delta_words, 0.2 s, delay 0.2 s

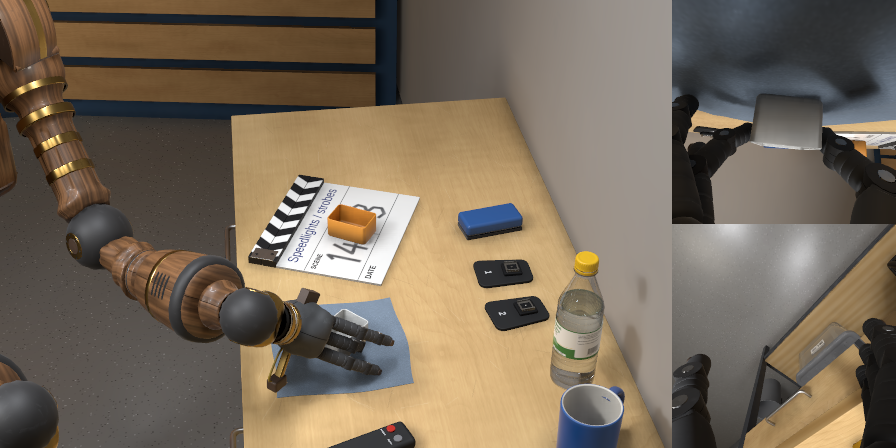R -334 1027 798, 0 100 0, 64 0 77, 126, tips 0 -75 145, 23 74 147, 0 74 147, -23 74 147. L -22 1089 1261, 48 64 59, -77 0 64, 49, tips 0 35 145, 23 -78 145, 0 -31 147, -23 -77 145. Camera 1122, -1 58 82, 100 2 0

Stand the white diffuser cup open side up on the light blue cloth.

R right 0 L left 1 up 22 open 32t500516500i500484491m500483500r500483490
